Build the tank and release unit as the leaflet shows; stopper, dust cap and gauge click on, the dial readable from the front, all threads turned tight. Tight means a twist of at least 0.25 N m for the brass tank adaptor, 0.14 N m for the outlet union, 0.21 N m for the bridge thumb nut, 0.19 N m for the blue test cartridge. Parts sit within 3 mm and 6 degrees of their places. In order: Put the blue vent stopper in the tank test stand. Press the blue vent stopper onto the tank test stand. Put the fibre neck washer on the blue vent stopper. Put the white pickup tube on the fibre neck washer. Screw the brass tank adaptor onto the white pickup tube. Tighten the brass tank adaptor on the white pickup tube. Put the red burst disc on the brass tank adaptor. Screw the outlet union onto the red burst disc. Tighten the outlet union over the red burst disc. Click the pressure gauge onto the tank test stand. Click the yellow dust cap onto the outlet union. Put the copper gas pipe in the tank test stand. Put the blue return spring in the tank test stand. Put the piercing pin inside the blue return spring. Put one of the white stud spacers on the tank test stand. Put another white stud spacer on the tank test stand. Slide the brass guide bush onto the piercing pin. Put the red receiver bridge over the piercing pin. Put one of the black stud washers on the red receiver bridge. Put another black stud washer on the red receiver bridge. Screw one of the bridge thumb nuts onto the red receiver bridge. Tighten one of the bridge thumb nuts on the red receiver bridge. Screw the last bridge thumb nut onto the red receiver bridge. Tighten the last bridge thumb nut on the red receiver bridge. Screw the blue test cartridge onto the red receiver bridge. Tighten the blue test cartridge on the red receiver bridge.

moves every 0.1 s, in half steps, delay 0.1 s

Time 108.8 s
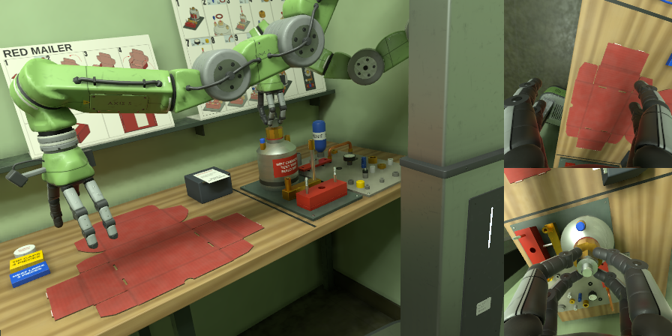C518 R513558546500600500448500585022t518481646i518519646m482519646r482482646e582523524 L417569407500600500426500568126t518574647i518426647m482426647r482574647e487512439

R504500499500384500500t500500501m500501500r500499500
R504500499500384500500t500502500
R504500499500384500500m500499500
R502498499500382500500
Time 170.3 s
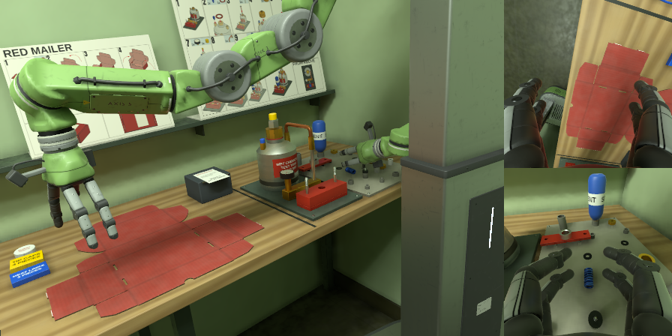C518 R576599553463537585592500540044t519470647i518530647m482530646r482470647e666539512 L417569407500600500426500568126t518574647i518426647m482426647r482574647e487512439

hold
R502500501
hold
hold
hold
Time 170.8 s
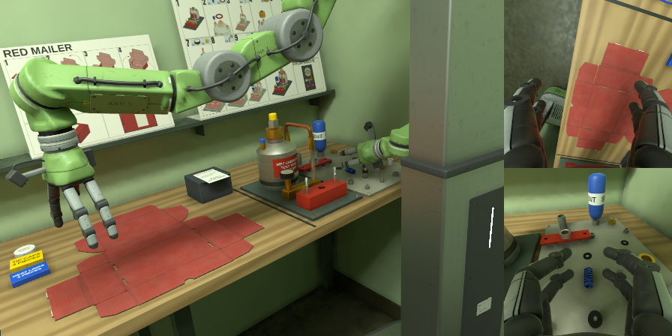C518 R576599553463537585592500540044t519470647i518530647m482530646r482470647e666539512 L417569407500600500426500568126t518574647i518426647m482426647r482574647e487512439

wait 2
R501508502t500505500i500495500m500495500r500505500
R501518502
R502524501t500505500i500495500m500495500r500505500
R502526501t500504500i500495500m500495500r500505500
R500524500t500504499i500494499m500494499r500506499
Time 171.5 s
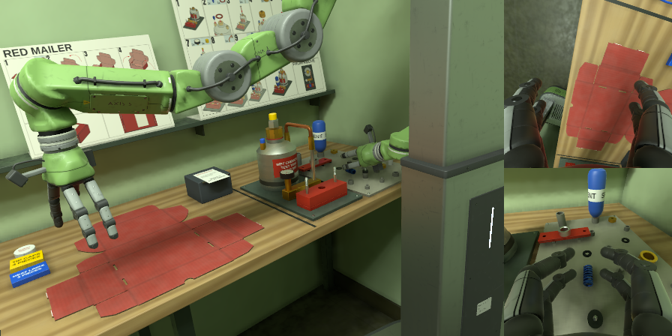C518 R576602553463537585592500540033t519476647i518525646m482525646r482475647e664540512 L417569407500600500426500568126t518574647i518426647m482426647r482574647e487512439

R502524501498500499500t500512496i500483494m500483494r500518494
R502518501t500503499i500496499m500497499r500504499
R502512501t500497502i500504502m500504502r500496502
Rm500508503r500492503
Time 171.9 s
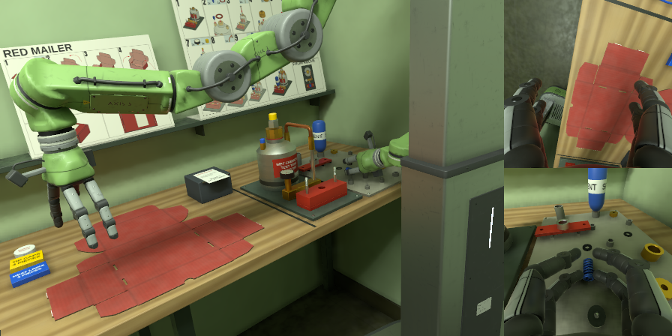C518 R576607554463538585592500540016t519483645i518515644m482517644r482484645e663541511 L417569407500600500426500568126t518574647i518426647m482426647r482574647e487512439

Rt500497501m500505502r500495502
Rm500501500r500498500
Ri500501500
Rt500503500i500497500m500497500r500503500
Rt500505500i500495500m500495500r500505500
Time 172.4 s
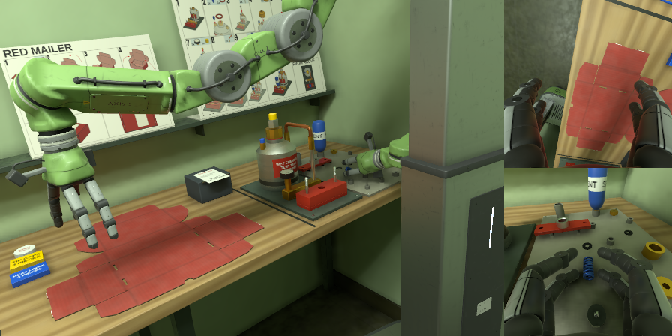C518 R576607553463538585592500540026t519479646i518521647m482521646r482478647e663541511 L417569407500600500426500568126t518574647i518426647m482426647r482574647e487512439

Ri500495500
Rt500505500i500495500m500495500r500505500
Rt500505500i500495500m500495500r500505500
Rt500505500i500495500m500495500r500505500
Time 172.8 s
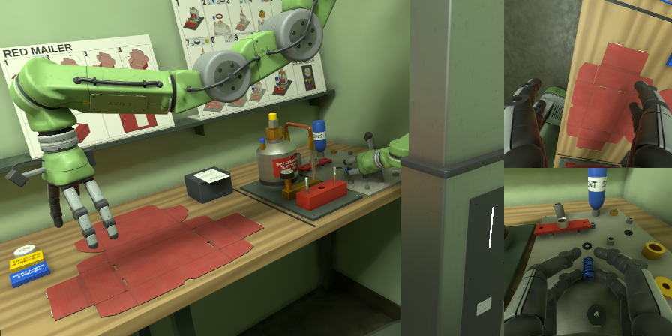C518 R576607553463538585592500540013t519486647i518515647m482516647r482484647e663541511 L417569407500600500426500568126t518574647i518426647m482426647r482574647e487512439

Rt500505500i500495500m500499500r500501500
Rt500505500i500495500m500500499
Rt500505500i500495500m500500499
Rt500505500i500495500
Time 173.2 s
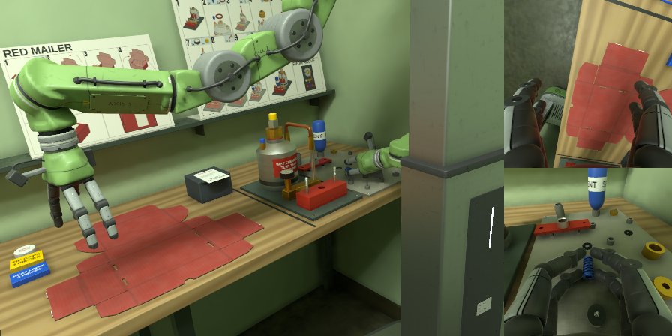C518 R576607553463538585592500540001t519492647i518509647m482516647r482484647e663541511 L417569407500600500426500568126t518574647i518426647m482426647r482574647e487512439

Rt500501499i500497498m500497499r500504498
Rt500505497i500491495m500489496r500512495
Rt500510494i500484491m500481492r500519492
Ri500484492m500481492r500519492
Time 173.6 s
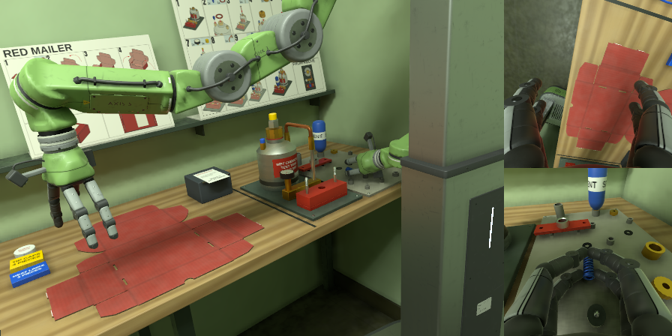C518 R576607554463538585592500540000t519494645i518505645m482515646r482487646e663541511 L417569407500600500426500568126t518574647i518426647m482426647r482574647e487512439

Rt500503499i500495498m500492498r500508498
Rt500499500i500499500m500495499r500504499
R502498501
R503484503496498499500m500495498r500505498
R507470506491498495500t500502499i500498499
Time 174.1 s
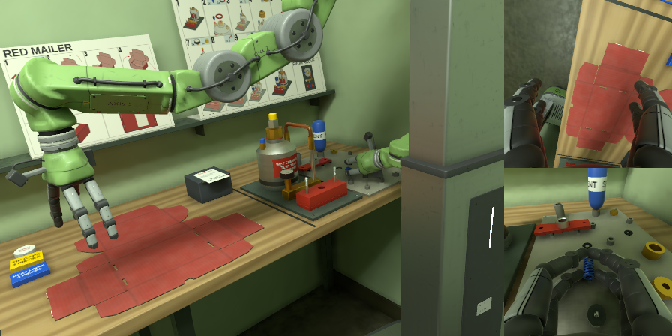C518 R576607554463538585592500540000t519492646i518506646m482515647r482486647e664540511 L417569407500600500426500568126t518574647i518426647m482426647r482574647e487512439

R511470512481500488500
R515480519468500480500i500497498
R515484521457500477500i500497499
R513486520451500475500
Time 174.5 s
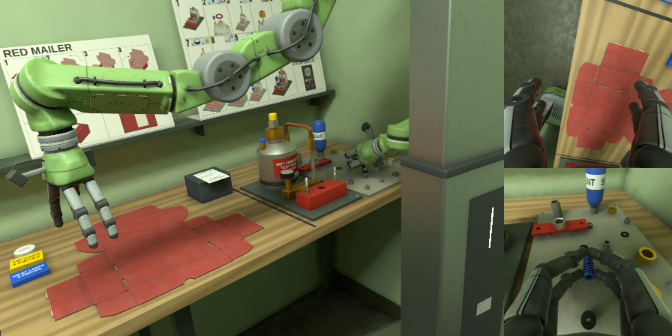C518 R578602556468556577591497540000t519493646i518506645m482515646r482486646e669536503 L417569407500600500426500568126t518574647i518426647m482426647r482574647e487512439

R511486520451498475500i500498499
R508488521449498475500
R509490519449498477500
R507492519447496476500
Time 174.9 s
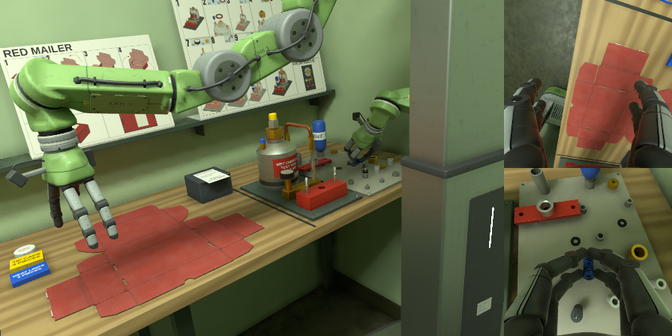C518 R581600560480583552591495542000t519493646i518506645m482515646r482486646e659534494 L417569406500600500426500568126t518574647i518426647m482426647r482574647e487512439

R509492519447496474500
R507490519447498474500
R509492519447498474500
R511492520447498474500
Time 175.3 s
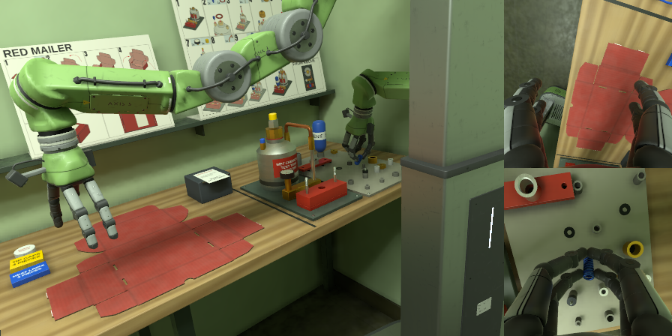C518 R582599563495598518589496545000t519493646i518506645m482515646r482486646e641534502 L417569407500600500426500568126t518574647i518426647m482426647r482574647e487512439

R512492522445498474500
R512492524447496474500
R512494522454496478500
R511496520463498483500
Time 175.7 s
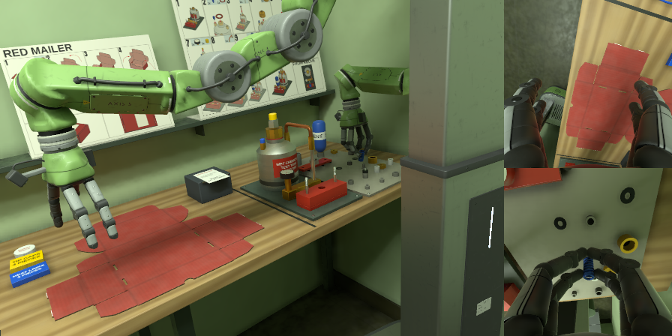C518 R585598566512598482587499549000t519493646i518506645m482515646r482486646e625529520 L417569407500600500426500568126t518574647i518426647m482426647r482574647e487512439

R509506511476498489500
R507514506487498494500
R506514500
hold
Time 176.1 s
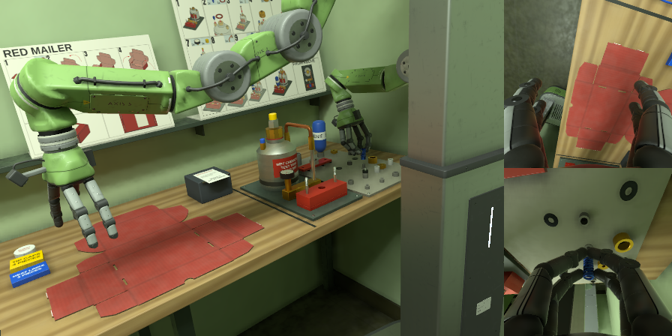C518 R586599568518593467587500550000t519493646i518506645m482515646r482486646e620527528 L417569407500600500426500568126t518574647i518426647m482426647r482574647e487512439

hold
hold
hold
hold
hold
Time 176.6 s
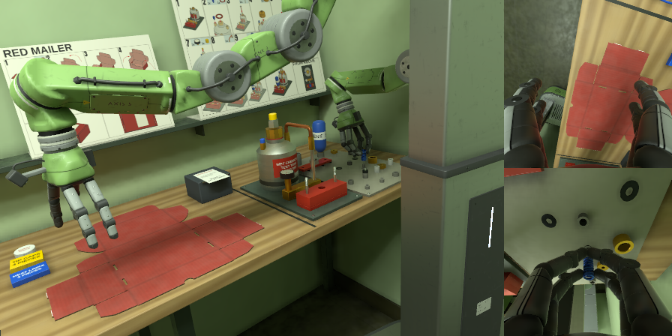C518 R587600568519593467587500550000t519493646i518506645m482515646r482486646e620527528 L417569407500600500426500568126t518574647i518426647m482426647r482574647e487512439

hold
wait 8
R502500499499500498500
R500504500495500496500
R500508500495500496500
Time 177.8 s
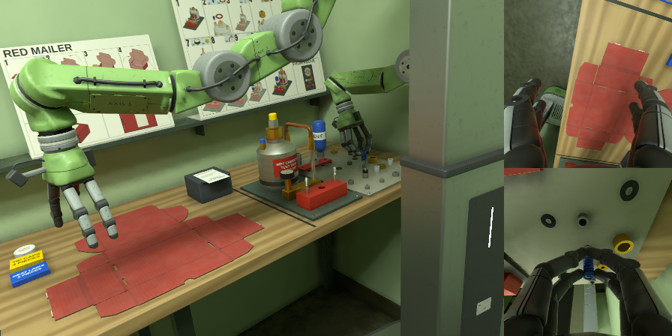C518 R586600568520592466587500550000t519493646i518506645m482515646r482486646e619527529 L417569407500600500426500568126t518574647i518426647m482426647r482574647e487512439

R502512501
R502512499
R502512499
R502510499
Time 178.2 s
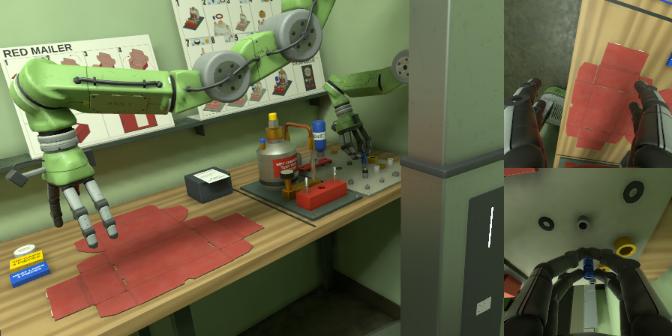C518 R586603568521591465587499550000t519493646i518506645m482515646r482486646e618528530 L417569407500600500426500568126t518574647i518426647m482426647r482574647e487512439

R502510499
R502512499
R502512501
R502512501
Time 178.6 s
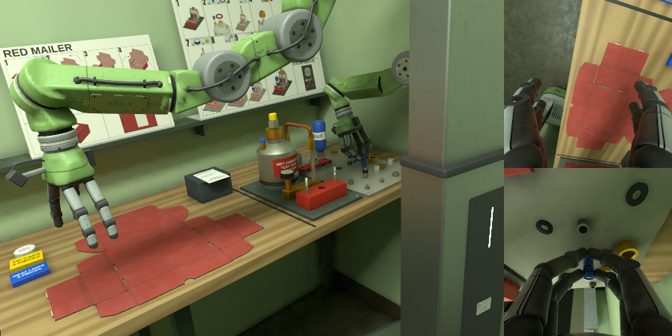C518 R586605568521591465587499550000t519493646i518506645m482515646r482486646e618529531 L417569407500600500426500568126t518574647i518426647m482426647r482574647e487512439

hold
hold
hold
R502500499
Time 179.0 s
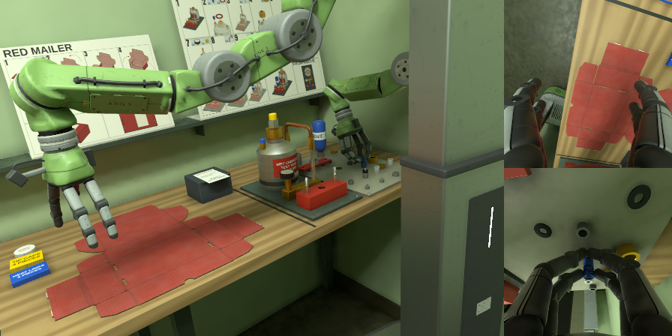C518 R586606568521591465587499550000t519493646i518506645m482515646r482486646e618529531 L417569407500600500426500568126t518574647i518426647m482426647r482574647e487512439

hold
hold
hold
Rt500496500i500504500m500499499r500501499
Rt500489501i500512501m500504500r500495500
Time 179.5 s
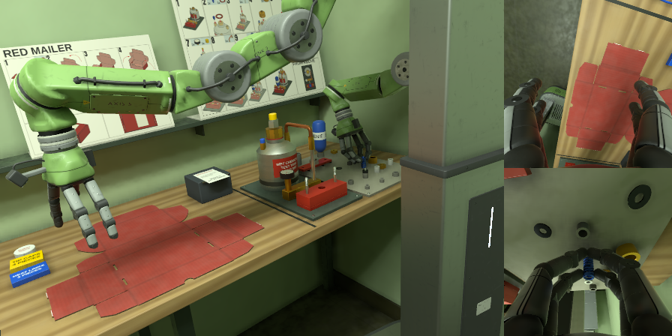C518 R586606568521591465587499550000t519492646i518507645m482516646r482485646e618529531 L417569407500600500426500568126t518574647i518426647m482426647r482574647e487512439

R502498499500498500500t500487501i500515501m500506500r500493500
Rt500490501m500506500r500493500
R502500499499498502500m500503500r500496500
R502500499
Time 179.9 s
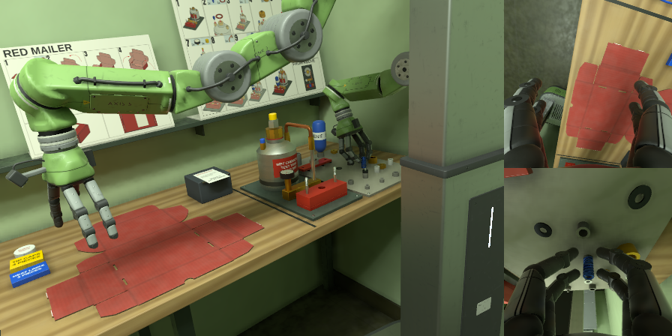C518 R586606568521591465586500551027t519479647i518521646m482522646r482478646e618529531 L417569407500600500426500568126t518574647i518426647m482426647r482574647e487512439

hold
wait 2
R502476499
R502458499502506499500
R502462494512528493500
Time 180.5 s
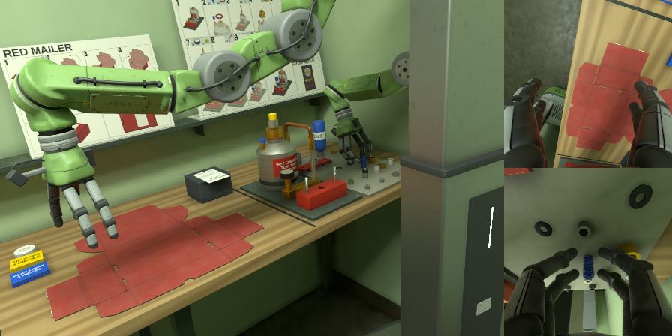C518 R586603569520592465586500551028t519478647i518522646m482522646r482478646e619528530 L417569407500600500426500568126t518574647i518426647m482426647r482574647e487512439

R501478488520552487500
R501488482529570488500
R501490482532576491500
R503490482535580496500
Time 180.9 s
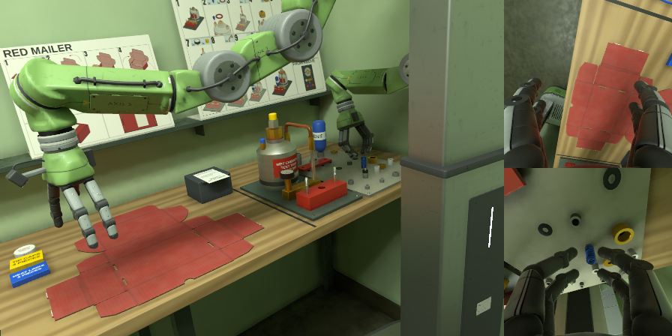C518 R586599566515595474598488514028t519478647i518522646m482522646r482478646e625531521 L417569407500600500426500568126t518574647i518426647m482426647r482574647e487512439

R503490484534580497500
R501490482531582501500
R501490482528580504500
R503492484521572506500
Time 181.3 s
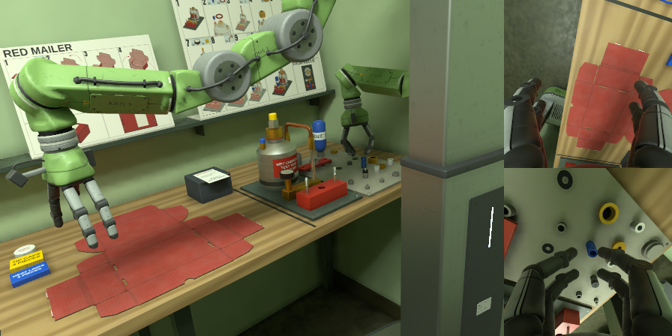C518 R586597563506599491589491456028t519478647i518522646m482522646r482478646e634536509 L417569407500600500426500568126t518574647i518426647m482426647r482574647e487512439

R501496488515562506500
R500504492507544504500
R501510496504526501500
R502510499
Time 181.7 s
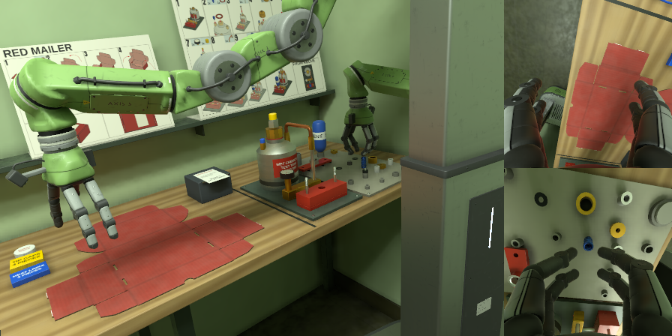C518 R585597561500600499566499425028t519478647i518522646m482522646r482478646e637538505 L417569407500600500426500568126t518574647i518426647m482426647r482574647e487512439

R502504501
hold
hold
R502508501
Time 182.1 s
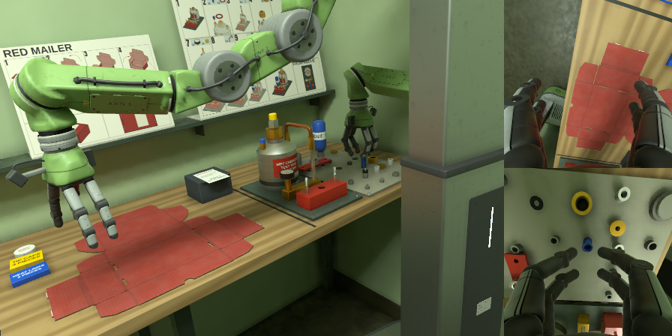C518 R585598561500600500564500423028t519478647i518522646m482522646r482478646e637538505 L417569407500600500426500568126t518574647i518426647m482426647r482574647e487512439

R502516501501502502500
R502524501
R502524501
R502520501
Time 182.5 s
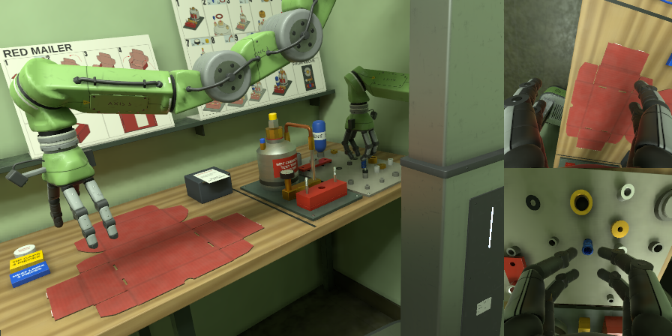C518 R585602561500600500563500423028t519478647i518522646m482522646r482478646e638539504 L417569407500600500426500568126t518574647i518426647m482426647r482574647e487512439

R502512501
hold
hold
hold
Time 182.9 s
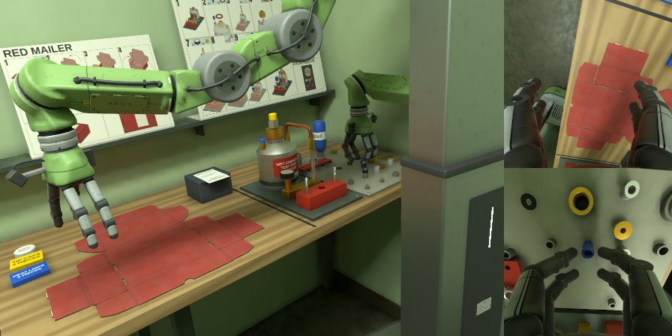C518 R585604561500600500564501423028t519478647i518522646m482522646r482478646e638540504 L417569407500600500426500568126t518574647i518426647m482426647r482574647e487512439

R502500501500498500500t500506499i500495500m500495500r500505500
Ri500490500m500490500r500511500
Rt500505500i500494500m500495500
R502500499500498500500t500504500i500495500m500495500r500505500
Rt500499500i500499500m500499500
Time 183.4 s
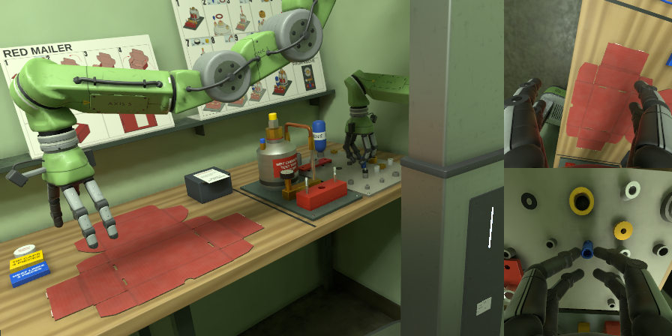C518 R585604561500600500564500424016t519484647i518516647m482515646r482488647e638540504 L417569407500600500426500568126t518574647i518426647m482426647r482574647e487512439

Rt500504498i500491497m500492497r500507497
Rt500510496i500484493m500486494r500514494
R502498501500498500500t500513495i500480491m500482492r500517492
R502478501i500482492m500488494
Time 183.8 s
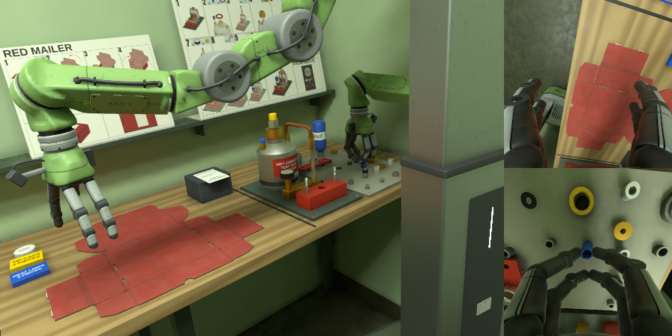C518 R585604561500600500565500424013t519485646i518513646m482506643r482495644e638540504 L417569407500600500426500568126t518574647i518426647m482426647r482574647e487512439

R499458496t500514494i500481492m500488494r500512494
R484450470
R465454442
R448458420
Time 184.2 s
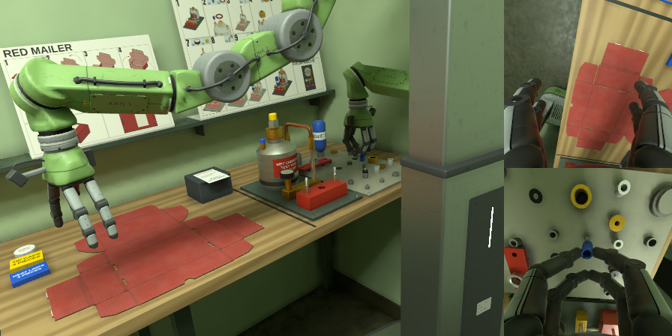C518 R582595556500600501565501424012t519485646i518513646m482506643r482495643e639538504 L417569407500600500426500568126t518574647i518426647m482426647r482574647e487512439

R437460409
R433460403
R430458404
R429458408498498501500
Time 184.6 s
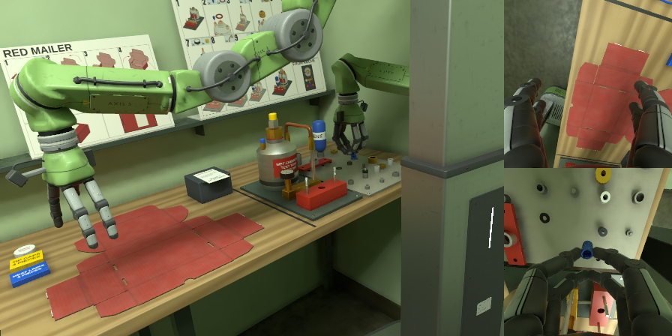C518 R569587537500600502566501424012t519485646i518513646m482506643r482495643e638537505 L417569407500600500426500568126t518574647i518426647m482426647r482574647e487512439

R425458409
R423468409
R418478409498502501500
R419498407
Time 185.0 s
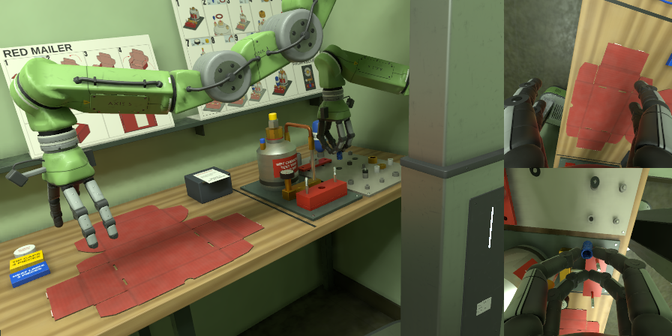C518 R553580518500600501566501425012t519485646i518513646m482506643r482495643e627535508 L417569407500600500426500568126t518574647i518426647m482426647r482574647e487512439

R422518412498504501500
R437538429
R456548450498504501500
R479548473
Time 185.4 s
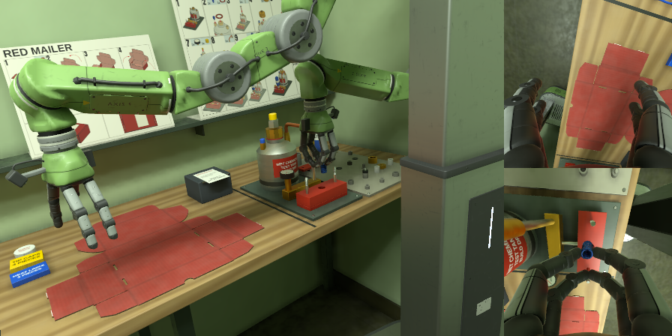C518 R540587503501600501564500423012t519485646i518513646m482506643r482495643e615537506 L417569407500600500426500568126t518574647i518426647m482426647r482574647e487512439

R493538490
R501522498
hold
R502500501
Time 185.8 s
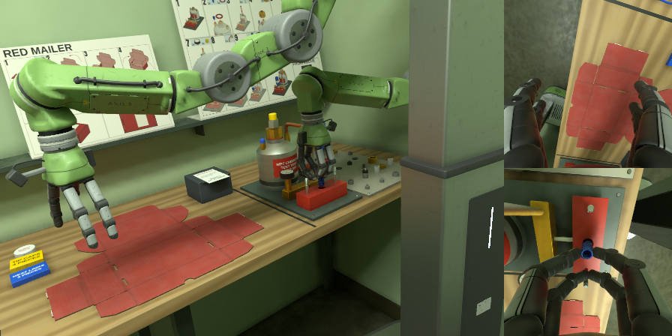C518 R538592502500600500564500423012t519485646i518513646m482506643r482495643e615538506 L417569407500600500426500568126t518574647i518426647m482426647r482574647e487512439

hold
hold
R502500499
R502502499
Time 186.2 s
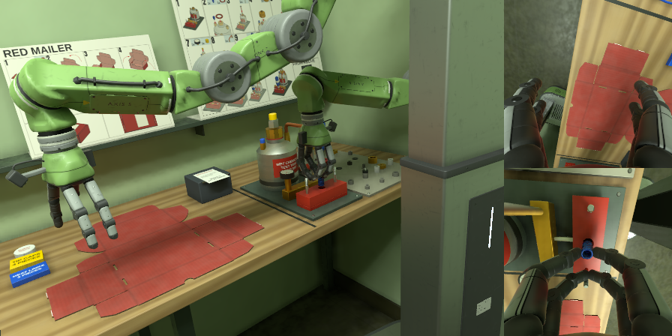C518 R538592502500600500564500423012t519485646i518513646m482506643r482495643e615539506 L417569407500600500426500568126t518574647i518426647m482426647r482574647e487512439

R502506499
R502508501
R502510501
R502508501
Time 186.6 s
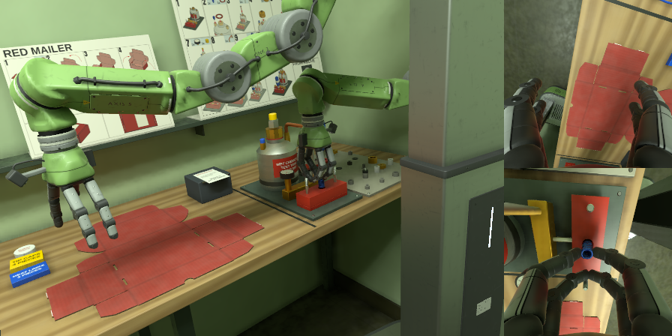C518 R538594502500600500564500423012t519485646i518513646m482506643r482495643e615539506 L417569407500600500426500568126t518574647i518426647m482426647r482574647e487512439

hold
R502500501
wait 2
R502510499
R502520499
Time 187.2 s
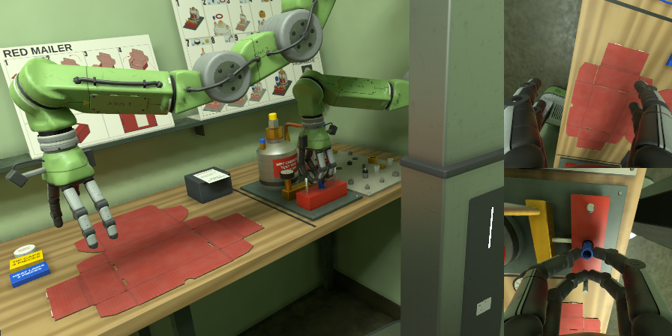C518 R538595502500600500564500423012t519485646i518513646m482506643r482495643e616539506 L417569407500600500426500568126t518574647i518426647m482426647r482574647e487512439

R502524501
R502520501
R502516501
hold
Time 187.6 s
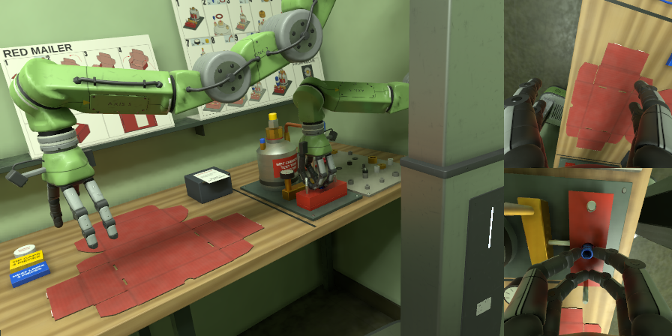C518 R538600502500600500564500423012t519485646i518513646m482506643r482495643e616540506 L417569407500600500426500568126t518574647i518426647m482426647r482574647e487512439

R502502501
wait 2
Rt500507497i500490496m500494497r500506497
R502502501500498500500t500501500i500499500m500499500r500501500
Rt500499500i500501500m500501500r500499500
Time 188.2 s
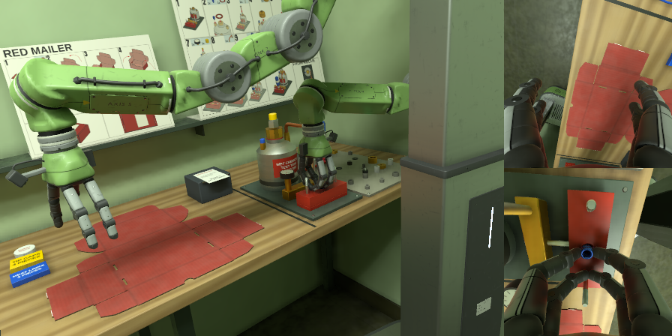C518 R538600502500600500564500423013t519484646i518513646m482507644r482494644e616540506 L417569407500600500426500568126t518574647i518426647m482426647r482574647e487512439

R504500501500498500500t500499500i500502500m500501500r500498500
Rt500498500i500502500m500502500r500498500
Rt500497500i500503500m500503500r500498500
R502500499500498500500t500494500i500507500m500509501r500490501
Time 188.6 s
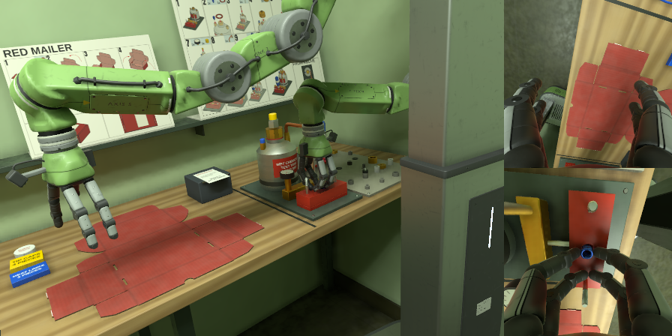C518 R538600502500600500565500424017t518482646i518515646m482509644r482492644e616540506 L417569407500600500426500568126t518574647i518426647m482426647r482574647e487512439

R502496499t500493501i500508501m500510502r500489502
R504478501t500493501i500507501m500509502r500490502
R509458505t500498500i500503500
R532446520t500503500i500499500m500503501r500497501
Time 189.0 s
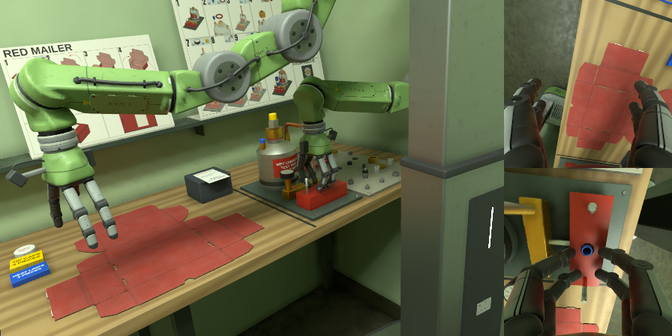C518 R539596502500600500565500424033t518475647i518523647m482519646r482481646e616540506 L417569407500600500426500568126t518574647i518426647m482426647r482574647e487512439

R556448537m500502501
R579464557
R592482571500502500500m500501500r500499500
R598502579
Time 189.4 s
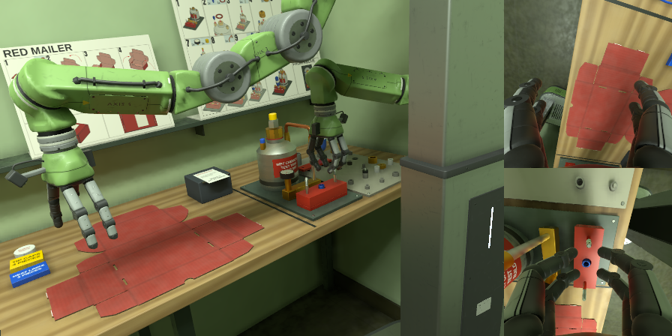C518 R553588513499600500565500424027t518479647i518522647m482521647r482479647e630539507 L417569407500600500426500568126t518574647i518426647m482426647r482574647e487512439

R595516582501502498500
R590524583
R587528582
R577530573
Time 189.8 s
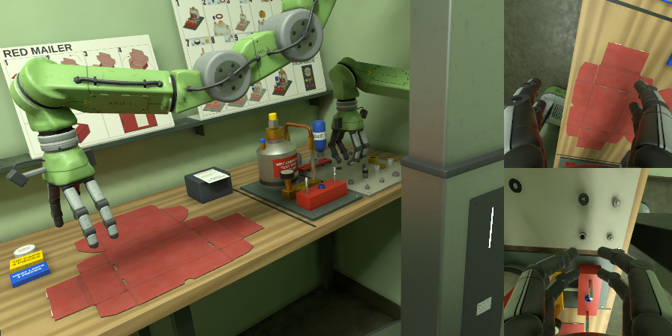C518 R571592529499600499564500423027t518479647i518521647m482521647r482479647e643539504 L417569407500600500426500568126t518574647i518426647m482426647r482574647e487512439

R562530558
R539530537
R522532517
R508520507
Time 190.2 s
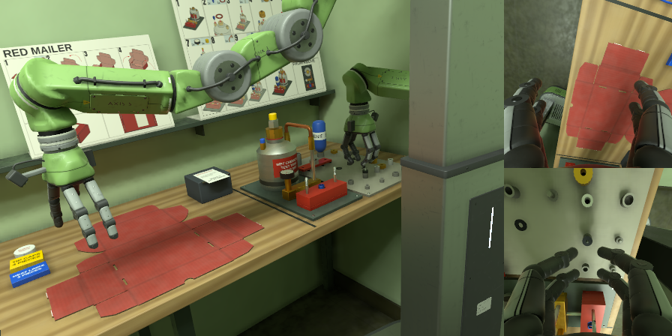C518 R580598538500600499564500423027t518479647i518521647m482521647r482479647e647539500 L417569407500600500426500568126t518574647i518426647m482426647r482574647e487512439

R503508503
hold
Re502492499
hold
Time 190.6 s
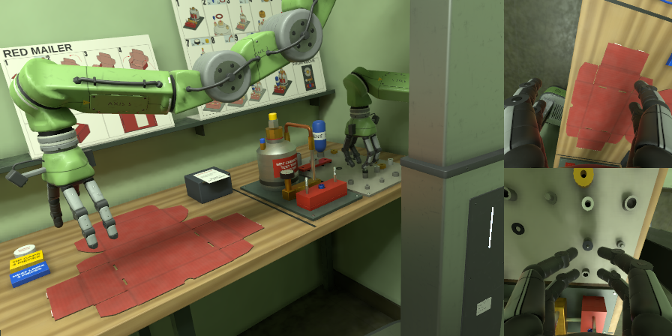C518 R580599538500600500564500423027t518479647i518521647m482521647r482479647e647539500 L417569407500600500426500568126t518574647i518426647m482426647r482574647e487512439

hold
R504510499
R504522499499502502500
R502530499
